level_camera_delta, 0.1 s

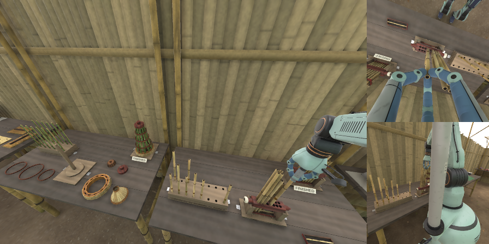R 465 474 296, 1 100 0, -92 0 39, 6, tips 0 -12 145, 9 5 146, -10 5 146. Base. Head 11 34. Camera 854, 0 56 83, 100 0 0

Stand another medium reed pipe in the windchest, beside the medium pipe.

R500537500500500500501t500517490i479487485m521487485
